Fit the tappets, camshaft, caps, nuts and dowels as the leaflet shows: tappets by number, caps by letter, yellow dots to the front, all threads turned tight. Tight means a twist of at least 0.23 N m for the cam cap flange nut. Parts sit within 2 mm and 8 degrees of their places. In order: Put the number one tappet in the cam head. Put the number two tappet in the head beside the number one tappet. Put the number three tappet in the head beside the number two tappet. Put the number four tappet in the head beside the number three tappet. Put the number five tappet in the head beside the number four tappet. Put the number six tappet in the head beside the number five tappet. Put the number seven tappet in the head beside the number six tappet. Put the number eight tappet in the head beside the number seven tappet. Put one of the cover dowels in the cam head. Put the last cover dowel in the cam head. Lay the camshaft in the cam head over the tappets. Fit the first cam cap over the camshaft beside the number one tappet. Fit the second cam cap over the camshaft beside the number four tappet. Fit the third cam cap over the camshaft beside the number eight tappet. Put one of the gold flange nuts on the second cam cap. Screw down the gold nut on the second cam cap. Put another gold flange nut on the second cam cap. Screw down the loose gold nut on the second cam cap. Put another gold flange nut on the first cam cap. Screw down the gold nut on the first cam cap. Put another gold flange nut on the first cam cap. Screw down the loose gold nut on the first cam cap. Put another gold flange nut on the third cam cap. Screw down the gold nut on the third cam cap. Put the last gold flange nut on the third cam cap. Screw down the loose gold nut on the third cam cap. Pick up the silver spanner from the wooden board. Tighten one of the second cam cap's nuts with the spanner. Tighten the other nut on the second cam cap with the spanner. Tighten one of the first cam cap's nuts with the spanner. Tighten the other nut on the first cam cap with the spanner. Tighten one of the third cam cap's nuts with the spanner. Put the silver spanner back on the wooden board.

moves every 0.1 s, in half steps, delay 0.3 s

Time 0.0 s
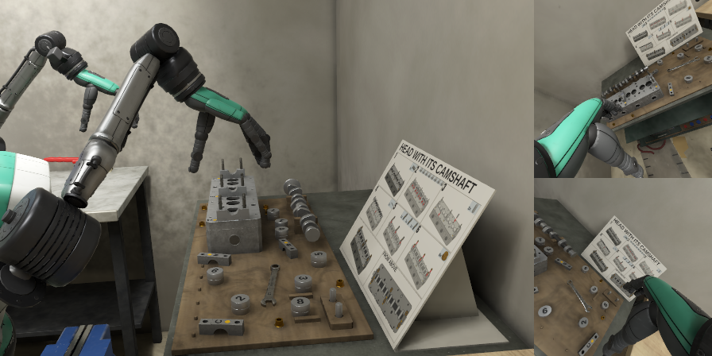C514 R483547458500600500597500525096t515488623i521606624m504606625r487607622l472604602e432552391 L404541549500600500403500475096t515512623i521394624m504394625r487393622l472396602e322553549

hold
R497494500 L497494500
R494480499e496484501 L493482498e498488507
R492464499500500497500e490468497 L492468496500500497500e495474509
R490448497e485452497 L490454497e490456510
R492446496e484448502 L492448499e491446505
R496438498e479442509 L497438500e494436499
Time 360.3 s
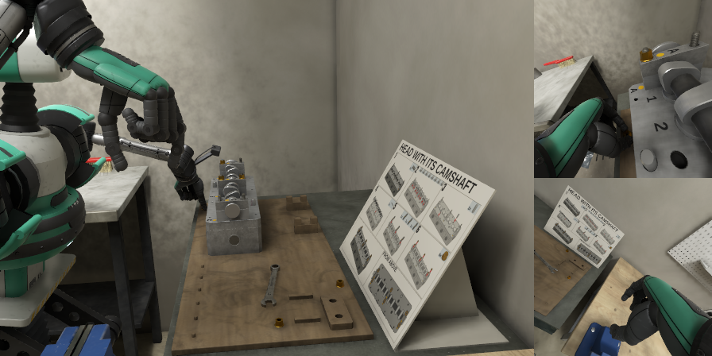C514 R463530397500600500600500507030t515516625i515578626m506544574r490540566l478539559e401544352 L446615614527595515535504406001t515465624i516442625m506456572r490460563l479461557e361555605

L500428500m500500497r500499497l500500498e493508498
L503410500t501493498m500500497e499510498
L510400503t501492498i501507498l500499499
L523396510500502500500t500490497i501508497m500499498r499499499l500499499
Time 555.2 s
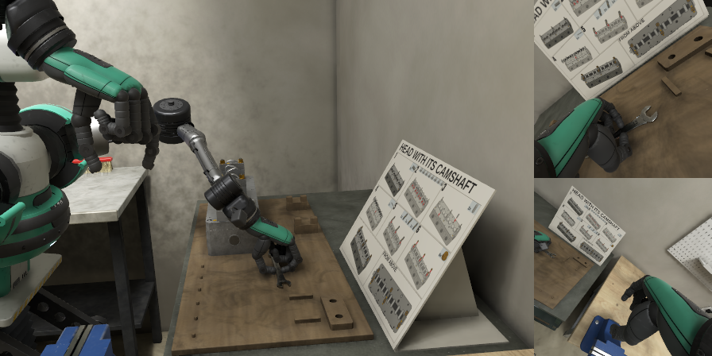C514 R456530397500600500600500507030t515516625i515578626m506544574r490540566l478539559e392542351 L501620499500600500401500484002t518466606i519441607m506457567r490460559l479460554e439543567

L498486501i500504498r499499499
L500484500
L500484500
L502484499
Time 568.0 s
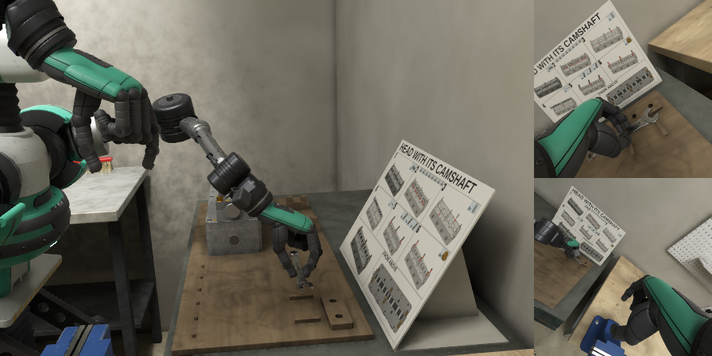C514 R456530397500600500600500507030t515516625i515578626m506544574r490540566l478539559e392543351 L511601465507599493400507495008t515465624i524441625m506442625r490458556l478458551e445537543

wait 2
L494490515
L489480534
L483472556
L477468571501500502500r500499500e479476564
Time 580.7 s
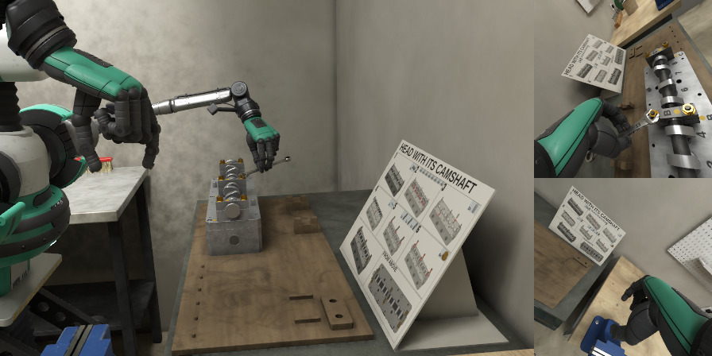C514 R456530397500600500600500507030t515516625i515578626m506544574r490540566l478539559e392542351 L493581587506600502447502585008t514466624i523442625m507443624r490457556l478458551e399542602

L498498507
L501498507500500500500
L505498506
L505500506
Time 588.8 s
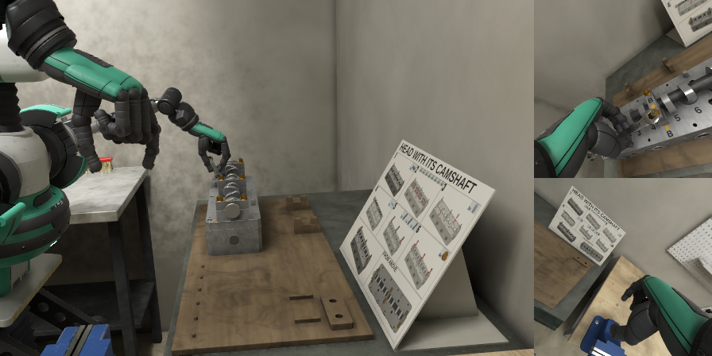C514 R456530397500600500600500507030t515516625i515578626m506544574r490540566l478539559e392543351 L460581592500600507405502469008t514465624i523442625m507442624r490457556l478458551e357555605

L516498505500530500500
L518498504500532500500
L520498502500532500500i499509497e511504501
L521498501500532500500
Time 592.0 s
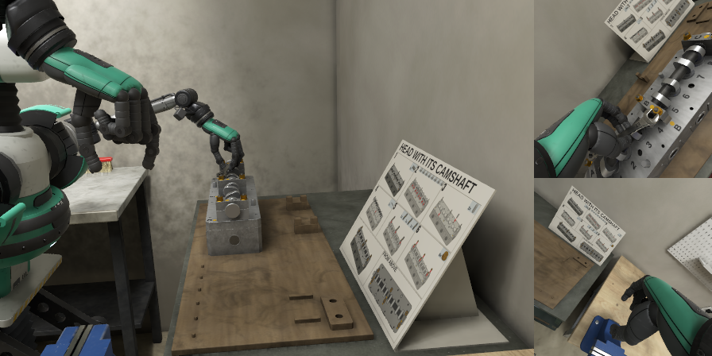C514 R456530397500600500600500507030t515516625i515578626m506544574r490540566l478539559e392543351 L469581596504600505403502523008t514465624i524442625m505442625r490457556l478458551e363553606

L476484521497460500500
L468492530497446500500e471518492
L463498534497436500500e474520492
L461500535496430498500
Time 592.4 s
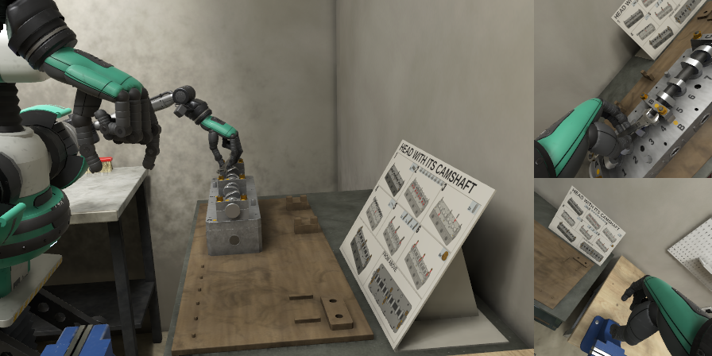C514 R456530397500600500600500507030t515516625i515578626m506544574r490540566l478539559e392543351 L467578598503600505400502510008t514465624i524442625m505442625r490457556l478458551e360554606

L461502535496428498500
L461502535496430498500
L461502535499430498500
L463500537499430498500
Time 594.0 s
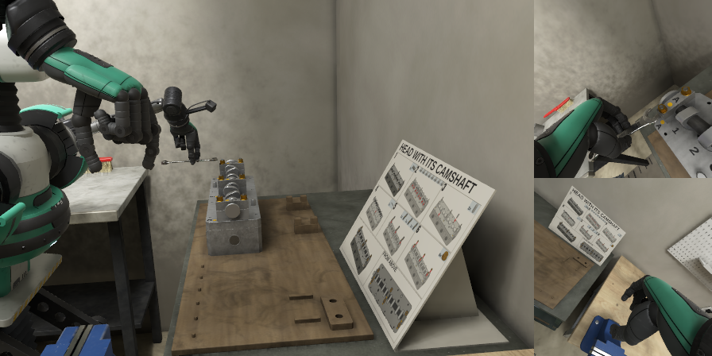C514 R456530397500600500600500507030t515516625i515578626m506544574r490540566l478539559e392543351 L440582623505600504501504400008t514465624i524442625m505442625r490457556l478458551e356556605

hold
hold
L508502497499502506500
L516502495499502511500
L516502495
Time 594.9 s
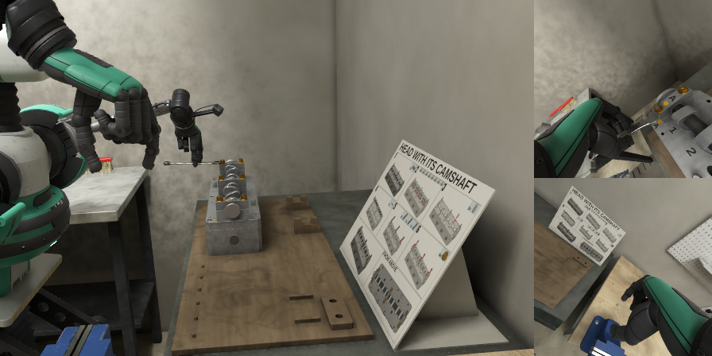C514 R456530397500600500600500507030t515516625i515578626m506544574r490540566l478539559e392543351 L443583623499600504501504400008t514465624i524442625m505442625r490457556l478458551e360554606

L502498506500502500500t501481493m500509495
L501500504t502482494i499508497
L500500503500502500500t502483494i499507497m500508496
hold
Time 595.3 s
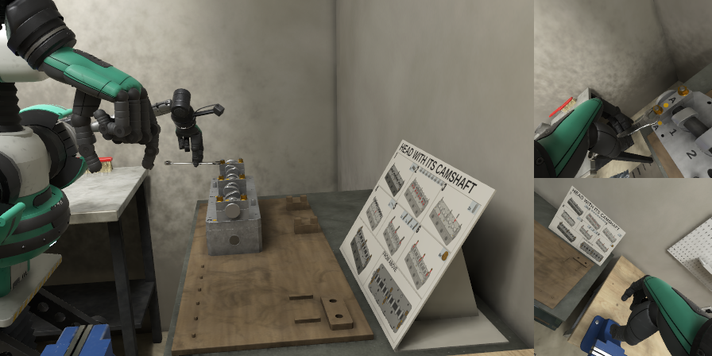C514 R456530397500600500600500507030t515516625i515578626m506544574r490540566l478539559e392543351 L443583624499600504500504400008t514465625i523442625m505442625r490457556l478458551e360554606

L501498502
Lt502482493m500509495
Lt503480493i499508497m500510495
hold
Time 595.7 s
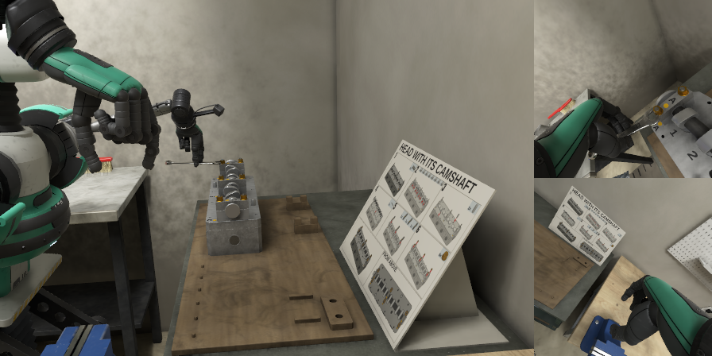C514 R456530397500600500600500507030t515516625i515578626m506544574r490540566l478539559e392543351 L443583624499600504499504400009t514466625i523442624m506442625r490457556l478458551e360554606

Lt503477491i499509496m499511494
hold
Li498509497
Lt504475490m499512495
L499498496t504474489i498510496m499512494
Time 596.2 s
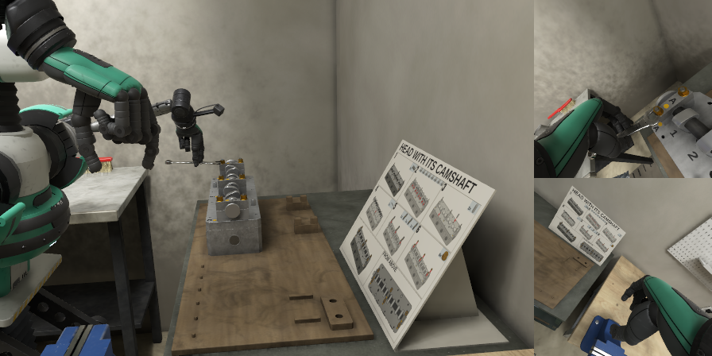C514 R456530397500600500600500507030t515516625i515578626m506544574r490540566l478539559e392543351 L443583624499600504499504400008t514466624i524442624m506442624r490457556l478458551e360554606

L498498494i498511496
L498498494500498500500t504476490
L499496496
L500496497500498500500
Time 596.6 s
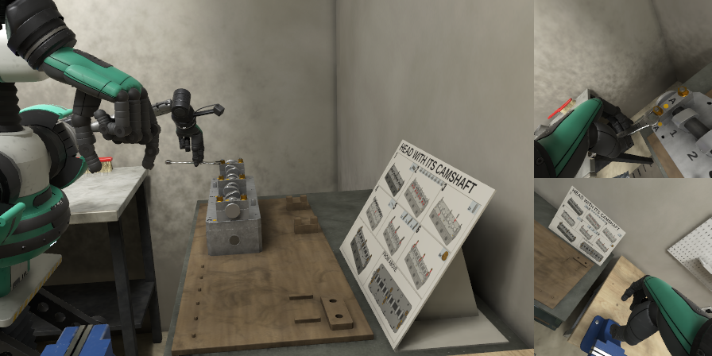C514 R456530397500600500600500507030t515516625i515578626m506544574r490540566l478539559e392543351 L443583624499600504499504400008t514465624i524442624m505442624r490457556l478458551e360554606

L500496500
L501498504t503477491m501511495
L499498506500502500500
L501500504
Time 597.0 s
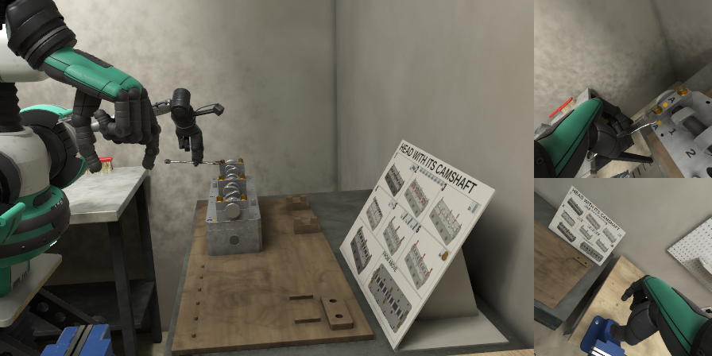C514 R456530397500600500600500507030t515516625i515578626m506544574r490540566l478539559e392543351 L443582623499600504500504400008t514465624i523442625m505442624r490457556l478458551e360553606

L500500503500502500500
Lt502478492i499510496
hold
L500498500t503479492
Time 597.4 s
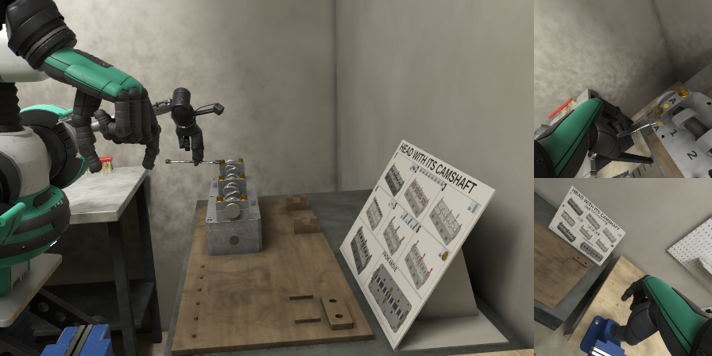C514 R456530397500600500600500507030t515516625i515578626m506544574r490540566l478539559e392543351 L443582624499600504499504400008t514465624i523442625m506442624r490457556l478458551e360553606

Li498508497
hold
hold
L498498501
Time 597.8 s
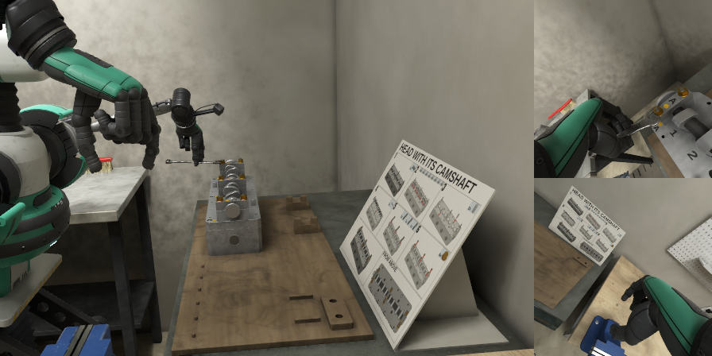C514 R456530397500600500600500507030t515516625i515578626m506544574r490540566l478539559e392543351 L443582624499600504499504400008t514465624i524442624m506442624r490457556l478458551e360554606

L497500502
L495500504
L498500504
hold
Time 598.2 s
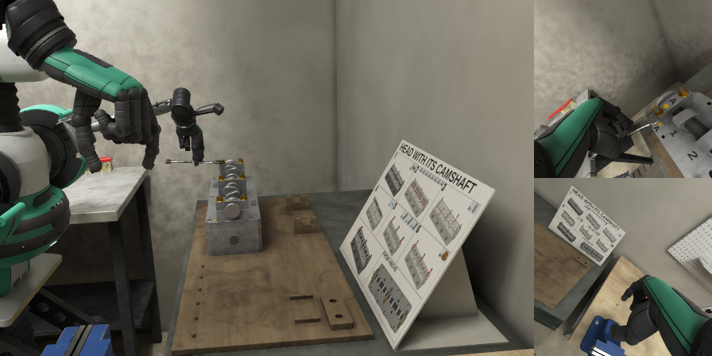C514 R456530397500600500600500507030t515516625i515578626m506544574r490540566l478539559e392543351 L443582624499600504499504400008t514465624i524442624m506442624r490457556l478458551e360554606

L502500503
hold
hold
L502498499
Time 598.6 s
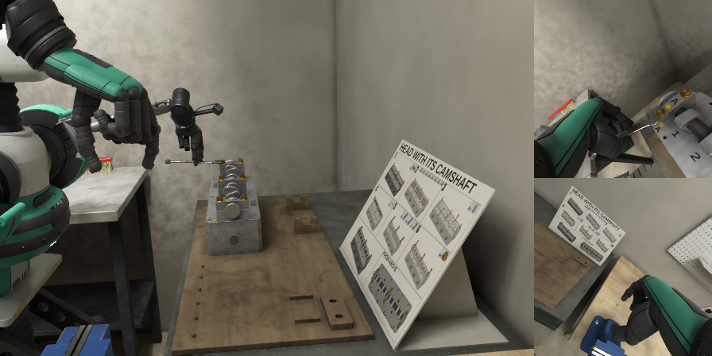C514 R456530397500600500600500507030t515516625i515578626m506544574r490540566l478539559e392543351 L443582625499600504499504400008t514465624i524442624m506442624r490457556l478458551e360554606

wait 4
L502500499
L500500497502498499500
hold
L502500499500498500500
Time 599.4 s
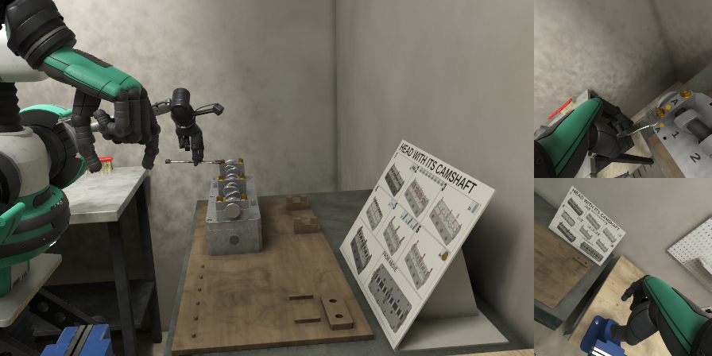C514 R456530397500600500600500507030t515516625i515578626m506544574r490540566l478539559e392543351 L443583625499600504499504400008t514465624i524442624m506442625r490457556l478458551e360554606

L503500500
L502500503500502500500
L504500505500504500500t505479493
L502500506499506498500
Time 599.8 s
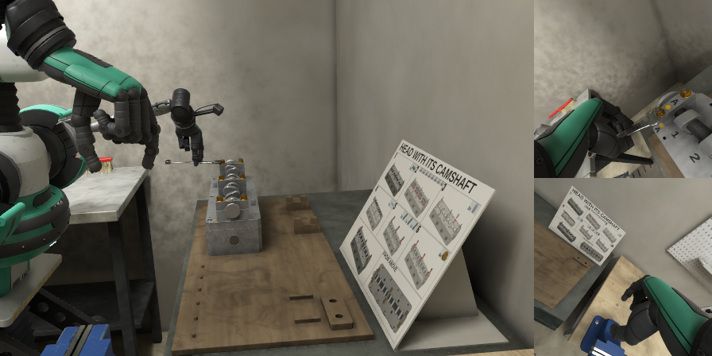C514 R456530397500600500600500507030t515516625i515578626m506544574r490540566l478539559e392543351 L443583625500600505500505400008t514465624i524442624m506442625r490457556l478458551e360554606

L503498510499516498500
L505498516500526500500
L505498519500530500500t505480492m499510495e477514493
L506500518500532500500i499507497e477516493
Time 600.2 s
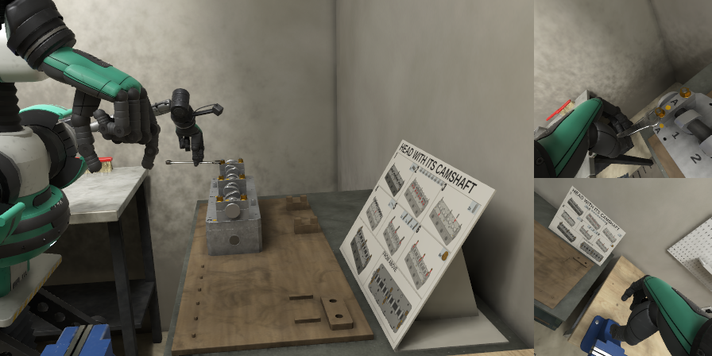C514 R456530397500600500600500507030t515516625i515578626m506544574r490540566l478539559e392543351 L443583626500600504495504400008t514466625i524442624m506442625r490457556l478458551e358554606

L508500517502530499500t505481493
L508500514502526499500t505479492
L507498509500520500500t506477491i498509497m499511494
L506498505500514500500t506475491m499512494
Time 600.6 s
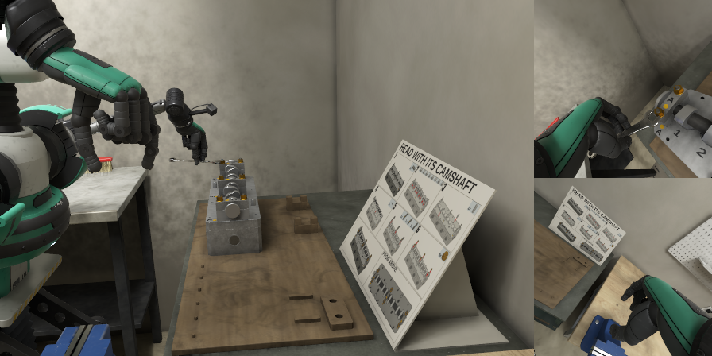C514 R456530397500600500600500507030t515516625i515578626m506544574r490540566l478539559e392543351 L444583630501600504473504404009t514466624i524443624m506442625r490457556l478458551e354557604

Lt505475490i498510496
L501500502499504498500
L500500503t505476490
hold
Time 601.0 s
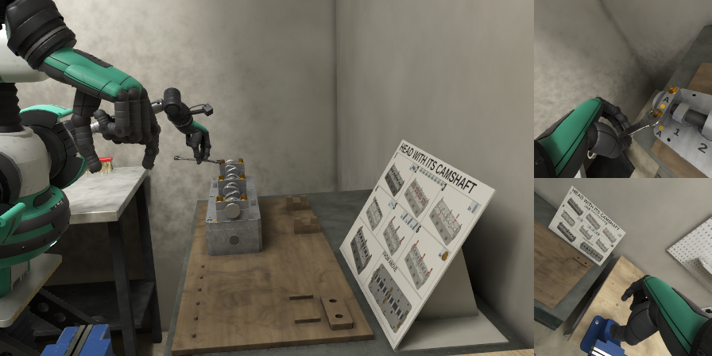C514 R456530396500600500600500507030t515516625i515578626m506544574r490540566l478539559e392543351 L445583631501600504463505407008t515465624i524442624m505442624r490457556l478458551e352557604

hold
hold
L503498500502502499500
L505498504502506499500
L506498505500512500500
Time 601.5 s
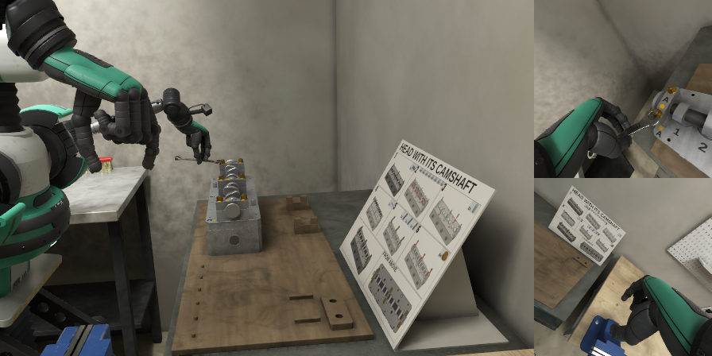C514 R456530396500600500600500507030t515516625i515578626m506544574r490540566l478539559e392543351 L445583631502600504462504408008t515465624i524443624m505442624r490457556l478458551e352557604

L506500508500514500500
L507500509500518500500
L507500509500520500500
L506498508500518500500
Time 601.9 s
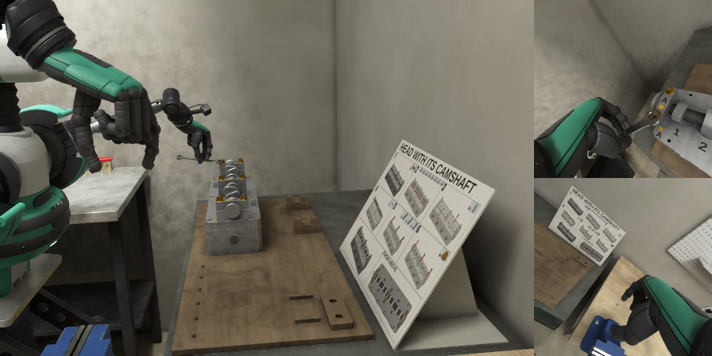C514 R456530397500600500600500507030t515516625i515578626m506544574r490540566l478539559e392543351 L447583632503600504456505410008t515466624i524443624m505442624r490457556l478458551e351557603

L504498505
L504498502500504500500
hold
Lt504475490
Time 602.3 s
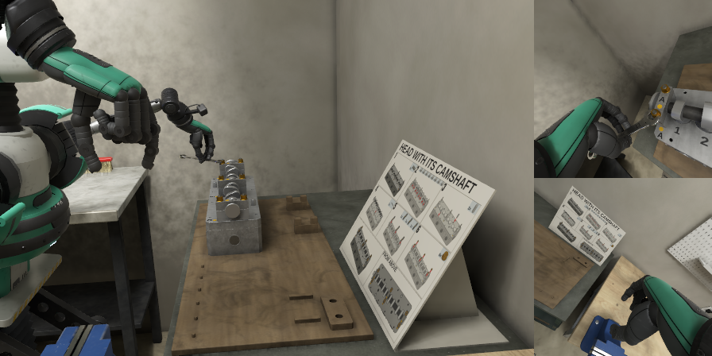C514 R456530397500600500600500507030t515516625i515578626m506544574r490540566l478539559e392543351 L447583634503600503446504416008t515466624i524443624m505442624r490457556l478458551e350557603

hold
L502500499502498499500
L498500494502490499500
L495498491500484500500
L498498491500486500500
L504500495500494500500
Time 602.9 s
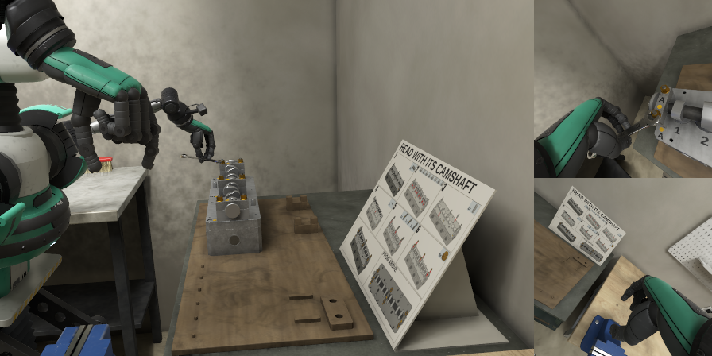C514 R456530397500600500600500507030t515516625i515578626m506544574r490540566l478539559e392543351 L448583634503600504446505416008t514465624i524443624m505442624r490457556l478458551e350557603

L506500505500512500500
L510500513500526500500e495512496
L511498517500534500500
L511498517500534500500
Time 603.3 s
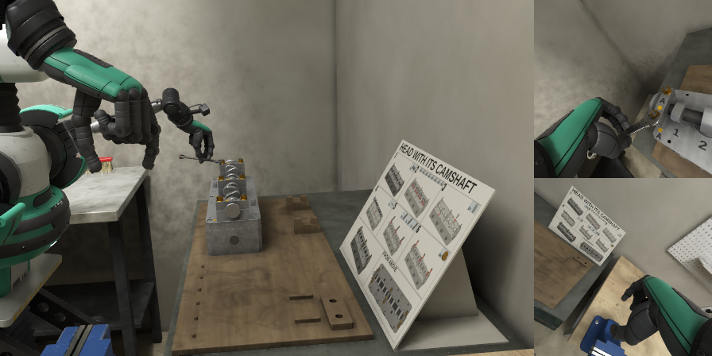C514 R456530396500600500600500507030t515516625i515578626m506544574r490540566l478539559e392543351 L448583633503600504452505413008t514465624i524442624m505442624r490457556l478458551e351557603

L512498516500534500500
L514500515502534499500
L514498515502534499500
L515498513500532500500
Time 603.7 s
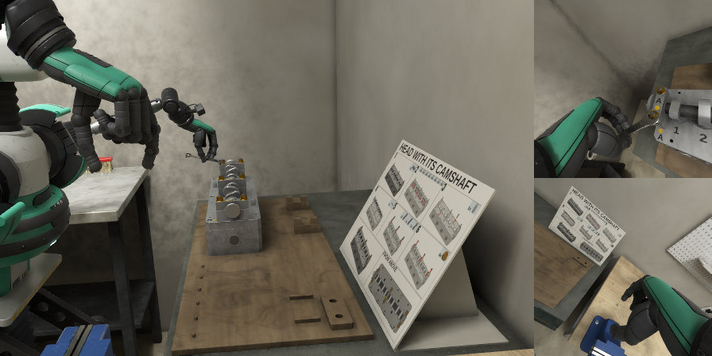C514 R456530396500600500600500507030t515516625i515578626m506544574r490540566l478539559e392542351 L450583636503600503433504426008t515466624i524442624m505442624r490457556l478458551e351558603

L518498514499532498500
L517498512500532497500
L512498509502520499500
L507498502502508499500
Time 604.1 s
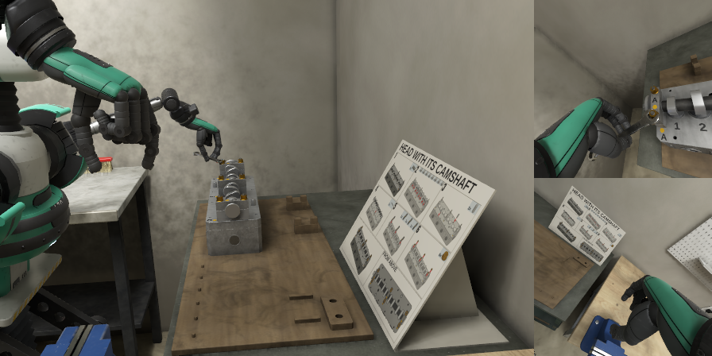C514 R456530396500600500600500507030t515516625i515578626m506544574r490540566l478539559e392542351 L453583638503600502418504443008t515466624i524443624m505443624r490457556l478458551e352558604

hold
Lm500510495
hold
hold
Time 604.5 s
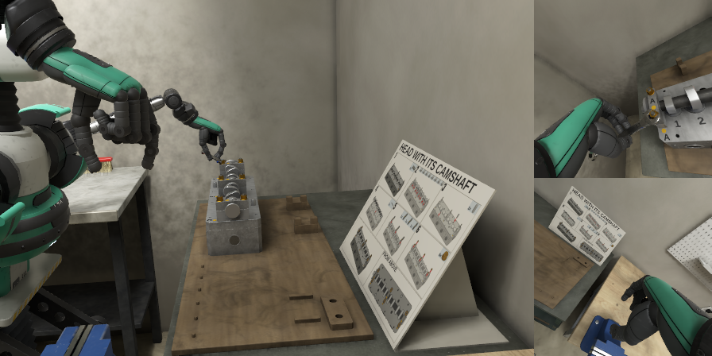C514 R456530396500600500600500507030t515516625i515578626m506544574r490540566l478539559e392542351 L454583639504600502411505454008t515466624i524443624m505443624r490457556l478458551e353557604

L509498505500512500500
L515498506500524500500t503476490
L515498506500520500500
hold
Lt503474490
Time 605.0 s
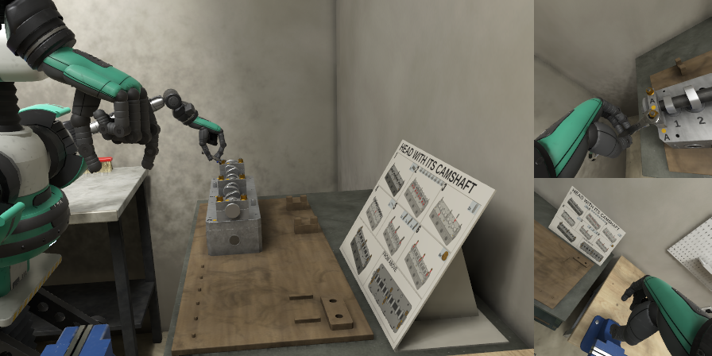C514 R456530396500600500600500507030t515516625i515578626m506544574r490540566l478539559e392542351 L455583640505600502409505459008t515466624i524443624m505443624r490457556l478458551e354557604

hold
hold
L499500498500492500500
L495498496500486500500e492510496
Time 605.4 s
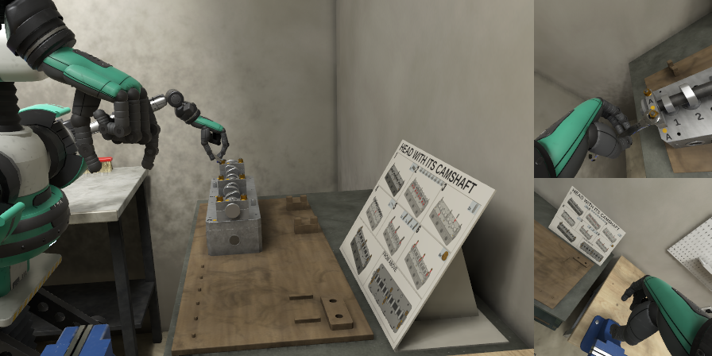C514 R456530396500600500600500507030t515516625i515578626m506544574r490540566l478539559e392542351 L456583640505600502406505465008t515466624i524443624m505443624r490457556l478458551e355557604

L494498495500482500500
L492498496500484500500
L492500499500490500500
L494500502
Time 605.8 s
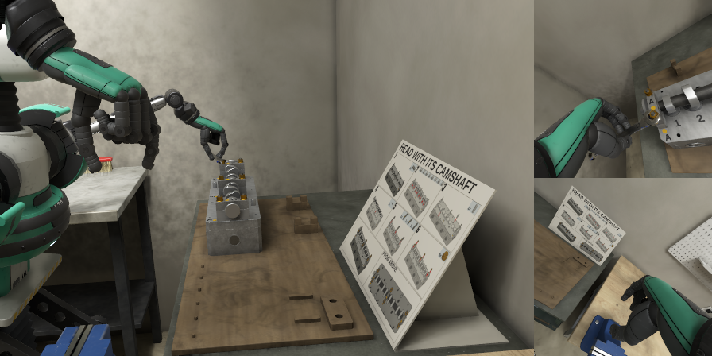C514 R456530397500600500600500507030t515516625i515578626m506544574r490540566l478539559e392542351 L455583640505600502409505458008t514466624i524443624m505442624r490457556l478458551e354558604

L496498505500502500500
L498498507
L495498506
L495500506
